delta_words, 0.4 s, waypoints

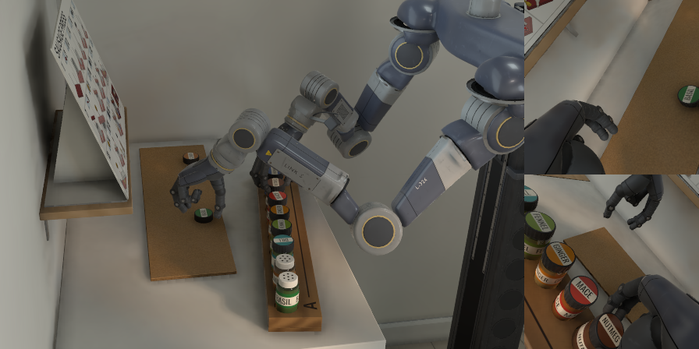R 51 809 1483, 0 100 0, -88 0 -48, 39, tips 14 18 124, 24 72 125, 5 72 125, -10 43 56, -22 41 51. L -106 782 1318, 0 100 0, 92 0 -39, 57, tips 15 -10 124, 24 -83 125, 6 -83 125, -10 -40 66, -21 -39 60. Base. Camera 1772, 1 47 88, 100 -3 0

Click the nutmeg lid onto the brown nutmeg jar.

R left 10 up 26 away 16 open 20t500492499i500511500m501512501r500499505l501497504 L right 1 down 15 away 14 ccw 1 close 1t500500500i500500500m500501500r500500500l500499500 B500500500
